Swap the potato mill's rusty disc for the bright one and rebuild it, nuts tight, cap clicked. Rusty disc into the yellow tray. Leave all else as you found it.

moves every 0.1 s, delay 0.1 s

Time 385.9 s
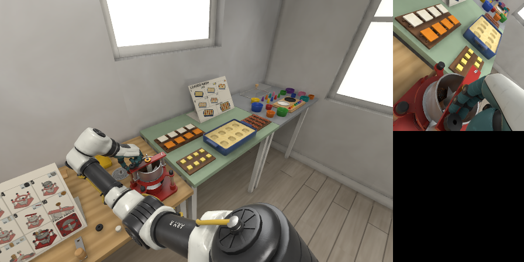C534 R431632381500600500568500573023t515524625i524562626m506562626r490540566l478539559e468610309

R499498498t500509499i499496499m500498499r500500499
Rt501513497i499494498m500497498r500500497l501501498
R499498498500492500500t501511497m499496498
R500498498500471500500t501512497i499492498m499493498r500500497l501501497
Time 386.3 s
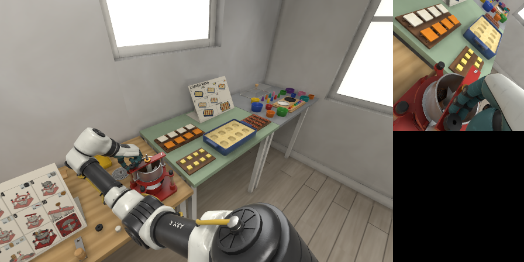C534 R430632381500600500567500574020t515527624i524563626m507562625r490540564l479539558e468610308

R501498499500451500500r500500497
R501498499500441500500l500500498
R501498498500440500500t500513497i498491497m500494497r500500497l500500498
R500498498501439500500t500515496m500493497l500500498
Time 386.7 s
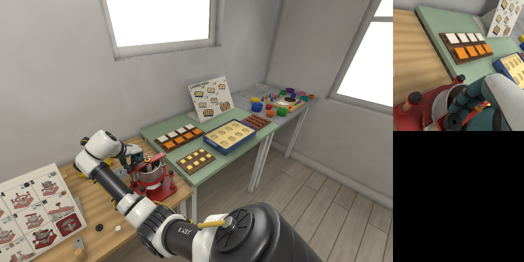C534 R430632381500600499509501600019t516527624i524562626m506561626r490540561l479540555e482621308

R500498498500440501500i498490497r500501497l500501498
R500498498500441501500i499491497l500501498
R500498498500443500500r500501498l500501498
R500498498500442500500t499515496r500501498
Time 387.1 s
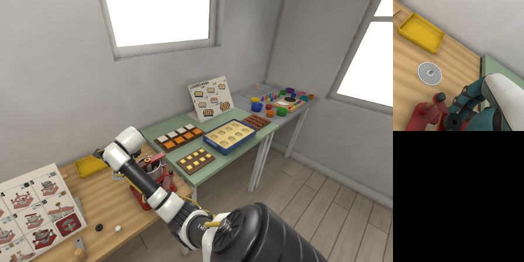C534 R430632381501600500441500581019t516527624i524562626m506561625r490541558l479541553e496623315

R500498498499443500500
R501498498498443500500
R501498499498445500500r499502499l500501499
R501498499499446501500
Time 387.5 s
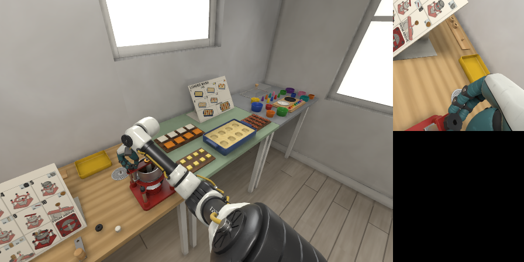C534 R429632380501600501400501506019t515527624i524561626m506561625r490542556l478541551e504612330

R501497499499451501500t500511497i499494498m500495498r500501500
R501497498499468501500t500503500i500498500m500499500r500499500l500499501
R501497499499492500500t500499500i500501500m500501500
R502498499500520500500t500497500i500503500m500503500r500499500
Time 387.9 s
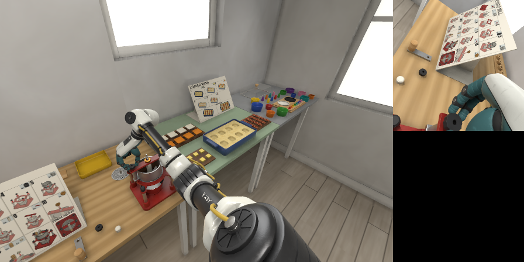C534 R430632380500600500412500452020t515526625i525562626m506561626r490543556l478541551e496604334

R502498499501541499500t499495500i500506500m500507500r500499501
R502498498500552500500t500494499i499509499m500510499r500499502l500500503
R500498498500555501500t500498500i499508499r500499506
R499499498500557501500t500501500i499503500m500503500r500499505l502497504
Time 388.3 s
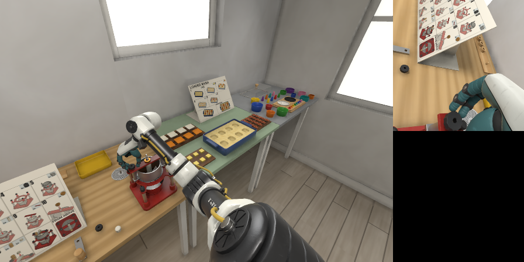C534 R430632381501600500400501496032t515522624i525568626m506568625r490541557l478541552e505611330

R498499498500557500500l501498504
R499499499500558500500r500500502l501499504
R499499499500558499500i500499500r500500502
R500499499500558499500r500500502
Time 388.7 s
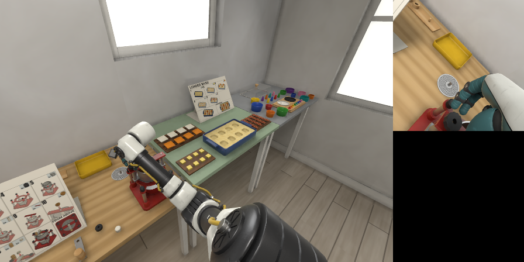C534 R430632381499600499433500575034t515522624i524571626m506571625r490540563l479539558e497623316

R500499498500559499500r500500502l500500501
R500499498500560498500r500500502
R500498498500561498500t500505500i500495500m500495500
R500498498500560498500i500494500
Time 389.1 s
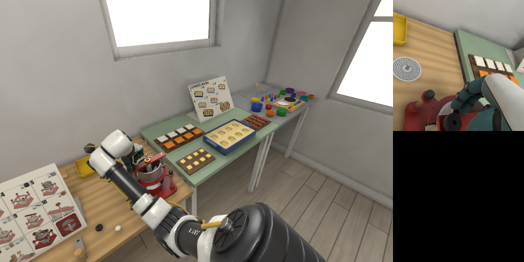C534 R430632381499600499508501600033t515523624i524571626m506571625r490540565l478539559e478619307

R500498498500558499500t500505500i500494500m500495500
R500498498500539499500t500499500i500494500m500495500
R501497498500518499500i500494500m500495500
Rt501499500i500494500m501495500
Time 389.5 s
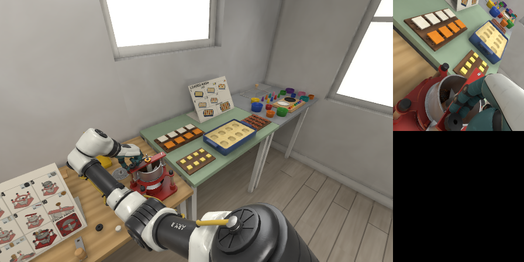C534 R430632381499600500567500574023t514525625i524563626m506564626r490540566l478539559e468610309

R500498498500497499500i500498500m500494500
R499498498500479499500t501504499i500497499m500499499
R499498497500458500500t501510498i499495498m500498498r500500499l501500499
R500498498500444500500t500513497i499493498m500496498r500500497l501500497
